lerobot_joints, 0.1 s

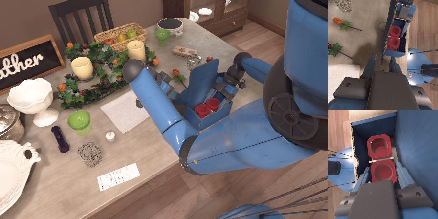R joints -9 23 61 35 -86 -95, 540 -16 52, -10 56 -82, 98 18 0, 66. L joints 11 19 89 42 -104 -79, 561 165 184, 11 -64 -76, -98 -18 1, 36. Torso joints 720. Base. Camera -10 424 787, 62 -24 -74, -39 -92 -3
{"right_j1.pos": -8.7, "right_j2.pos": 23.1, "right_j3.pos": 60.9, "right_j4.pos": 35.1, "right_j5.pos": -86.1, "right_j6.pos": -94.6, "right_grip.pos": 70, "left_j1.pos": 11.4, "left_j2.pos": 18.7, "left_j3.pos": 88.9, "left_j4.pos": 42.2, "left_j5.pos": -104.3, "left_j6.pos": -79.0, "left_grip.pos": 39, "t1.pos": 720.3, "forward.pos": 0.0, "left.pos": 0.0, "turn_left.pos": 0.0}

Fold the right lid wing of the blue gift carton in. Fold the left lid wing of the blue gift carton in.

{"right_j1.pos": -8.4, "right_j2.pos": 22.2, "right_j3.pos": 66.3, "right_j4.pos": 35.0, "right_j5.pos": -89.9, "right_j6.pos": -92.3, "right_grip.pos": 70, "left_j1.pos": 11.4, "left_j2.pos": 18.6, "left_j3.pos": 89.0, "left_j4.pos": 42.2, "left_j5.pos": -104.3, "left_j6.pos": -79.0, "left_grip.pos": 38, "t1.pos": 720.4, "forward.pos": 0.1, "left.pos": 0.1, "turn_left.pos": 0.0}
